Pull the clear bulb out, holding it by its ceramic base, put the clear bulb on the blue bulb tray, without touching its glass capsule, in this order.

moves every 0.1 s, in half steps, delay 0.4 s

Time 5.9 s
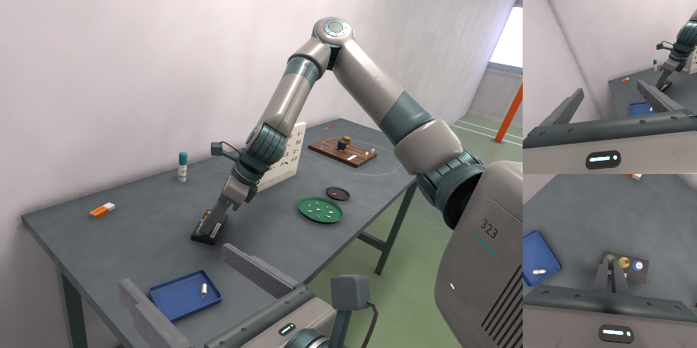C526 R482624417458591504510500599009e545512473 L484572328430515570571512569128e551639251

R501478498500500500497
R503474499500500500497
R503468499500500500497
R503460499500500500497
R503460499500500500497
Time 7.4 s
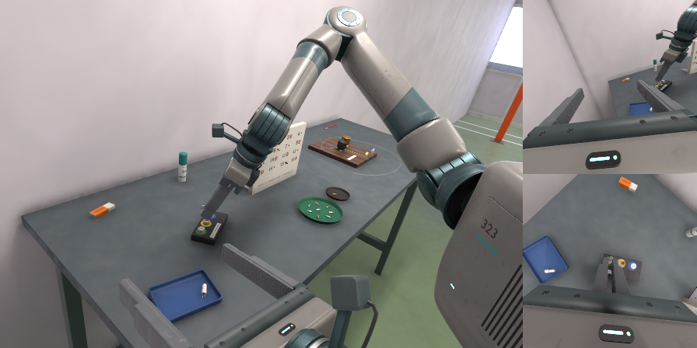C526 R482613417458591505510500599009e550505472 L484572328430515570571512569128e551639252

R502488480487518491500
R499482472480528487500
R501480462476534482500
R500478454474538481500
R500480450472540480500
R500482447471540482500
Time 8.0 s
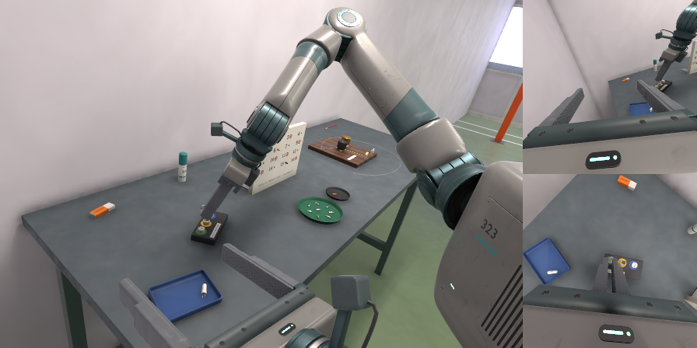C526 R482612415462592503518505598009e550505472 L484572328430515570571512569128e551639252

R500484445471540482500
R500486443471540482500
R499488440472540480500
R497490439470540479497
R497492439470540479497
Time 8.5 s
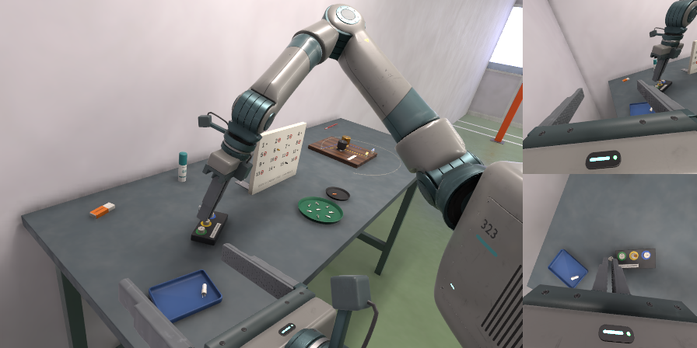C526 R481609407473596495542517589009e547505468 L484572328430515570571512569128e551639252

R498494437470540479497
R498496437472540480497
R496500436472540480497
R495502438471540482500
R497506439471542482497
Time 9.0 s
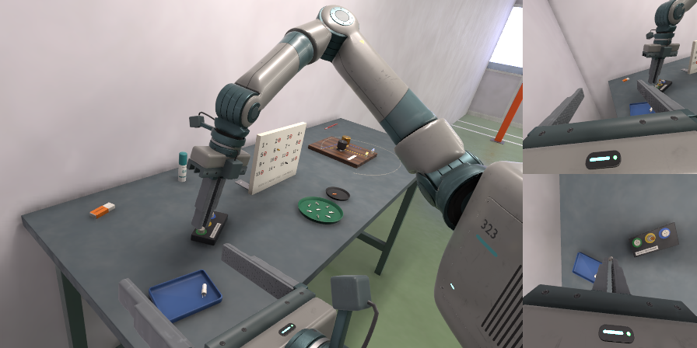C526 R480607395483597483567525570009e542507466 L484572328430515570571512569128e551639252

R496508441471542482500
R497510443472540480500
R496514445472540480500
R497518448472540480500
R495520451471540482497
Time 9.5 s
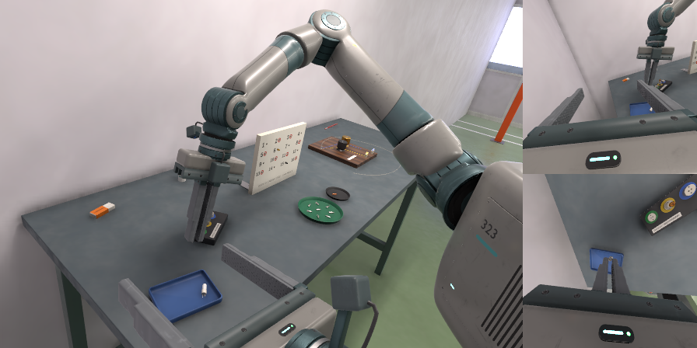C526 R479608383489594468586525544009e538510463 L484572328430515570571512569128e551639252

R497524455471540482500
R497526460469540481500
R497530464470542479500
R497532469472540480497
R497534476474538481497
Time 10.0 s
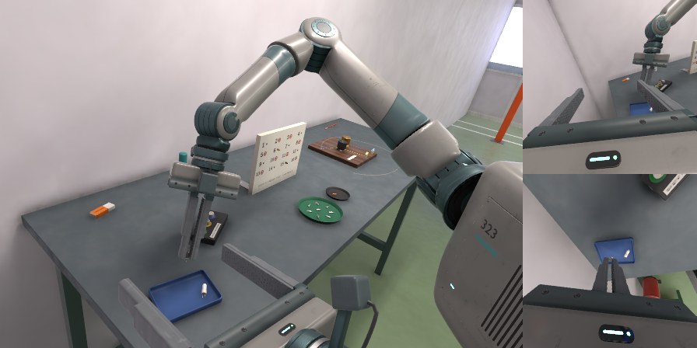C526 R478611373490588454597518515009e534515463 L484572328430515570571512569128e551639252

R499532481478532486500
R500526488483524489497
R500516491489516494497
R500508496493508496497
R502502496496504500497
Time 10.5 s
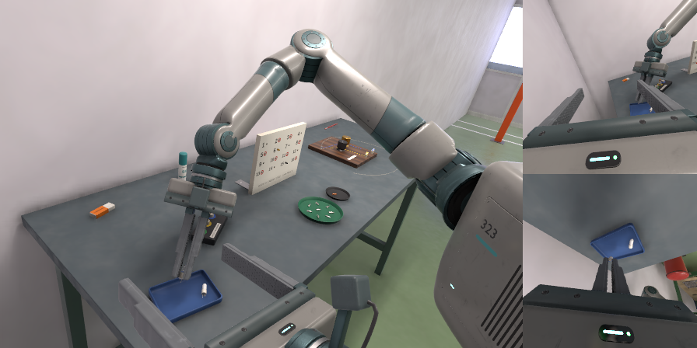C526 R477618367488580441599505486009e531522465 L484572328430515570571512569128e551639252

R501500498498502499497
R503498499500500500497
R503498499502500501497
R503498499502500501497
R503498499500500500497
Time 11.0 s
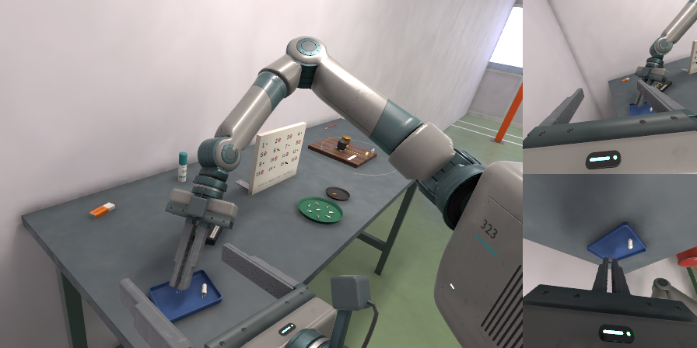C526 R477621366485576437597500477009e531525466 L484572328430515570571512569128e551639251

R501500498497500501497
R501504498492500502500
R503512499489500503500
R503520499486500504500
R503520499486500504500
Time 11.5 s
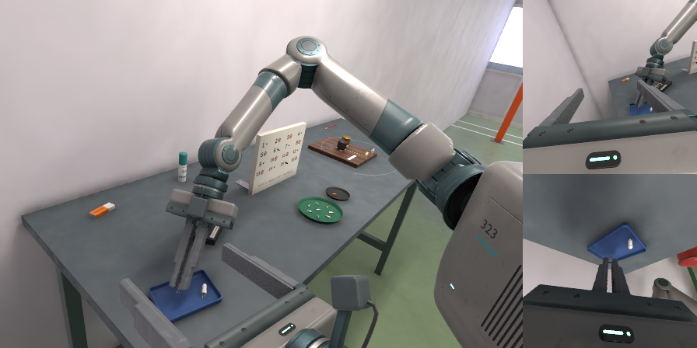C526 R477621366485577438597500477009e531525466 L484572328430515570571512569128e551639252

R503520499
R503516499
R503510499
hold
hold
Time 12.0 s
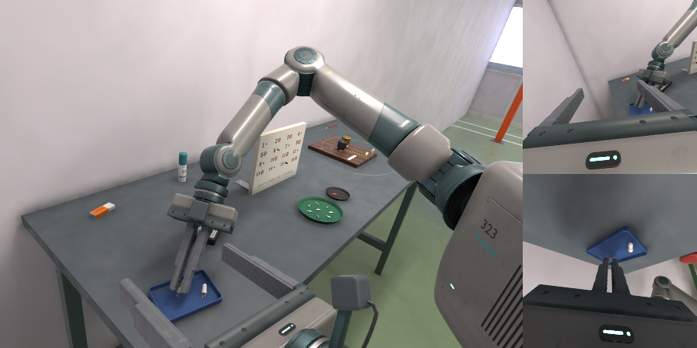C526 R477624366484572432597500477009e531533471 L484572328430515570571512569128e551639251

hold
R503500499502500501519
hold
R501498498
R501498498500500500500
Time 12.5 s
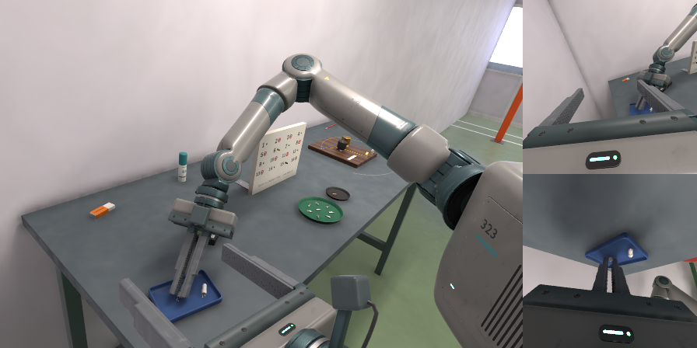C526 R477626366484571431597500477009e531535472 L484572328430515570571512569128e551639251

R501496498
R502488501
R504476502 L503498499
R505456507e515478506
R508440511
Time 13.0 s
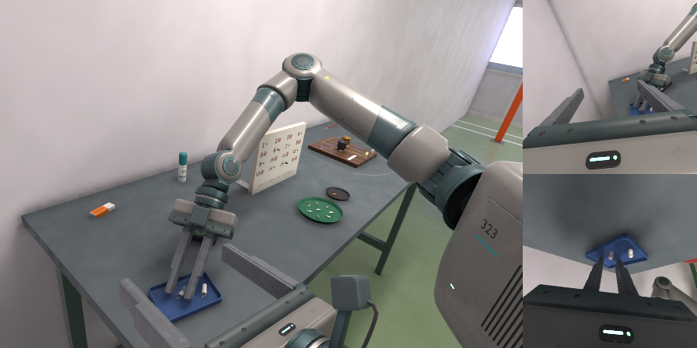C526 R477626366483571431597501477028e531535471 L484572328430515570571512569128e551639252

R508422518
R510410524
R509404525
R511406526
R508420523
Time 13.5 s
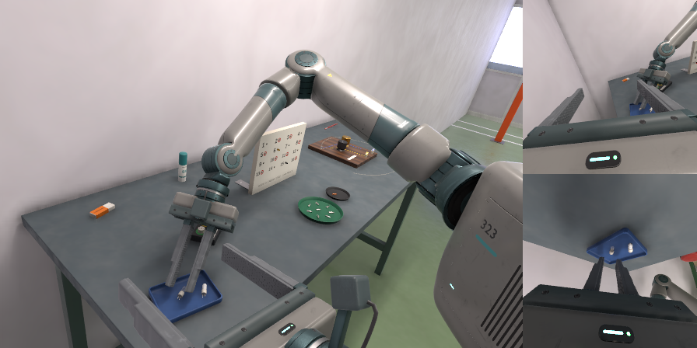C526 R477620367483571431597500477028e535530473 L484572328430515570571512569128e551639252

R507436520
R505460512
hold
hold
hold
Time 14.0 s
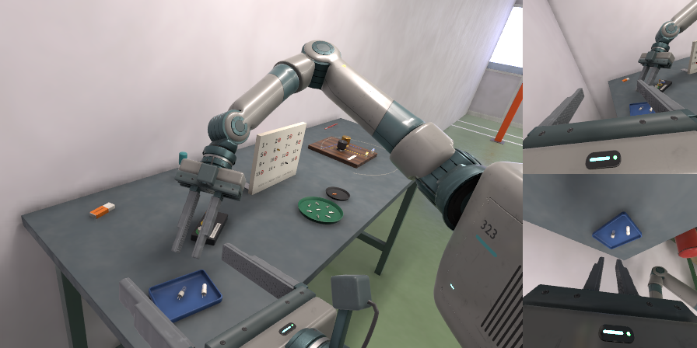C526 R479603372483571431597501477028e543525479 L485572328430514570571512569128e551639252

hold
hold
hold
hold
hold
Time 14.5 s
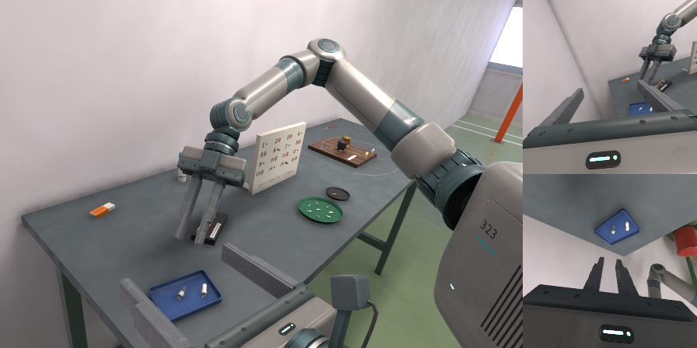C526 R479600373483571431597500477028e544524480 L484572328430515570571512569128e551639252

hold
hold
hold
hold
hold
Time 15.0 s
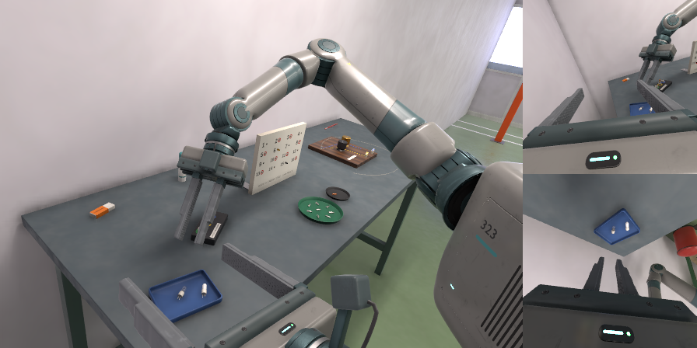C526 R479600373484571431597500477028e544524480 L484572328430515570571512569128e551639252

done
